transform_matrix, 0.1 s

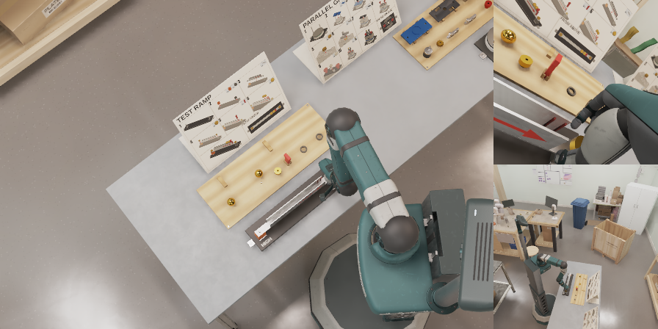R 204 -340 67, 1 0 -100, 34 -94 0, 22, tips 15 20 124, 15 71 125, 7 44 74. Base. Camera 360 371 2363, 6 -32 -95, -100 5 -8
matrix: 0.942 0.336 0.008 0.204 0.336 -0.942 0.003 -0.340 0.009 0.000 -1.000 0.067; gripper: 0.022; thumb: 0.015 0.020 0.124; index: 0.015 0.071 0.125; middle: 0.007 0.044 0.074
base: 0.000 0.000 0.000

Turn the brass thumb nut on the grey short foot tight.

matrix: 0.942 0.336 -0.019 0.184 0.336 -0.942 -0.012 -0.331 -0.022 0.005 -1.000 0.067; gripper: 0.021; thumb: 0.016 0.022 0.124; index: 0.015 0.072 0.126; middle: 0.007 0.044 0.075
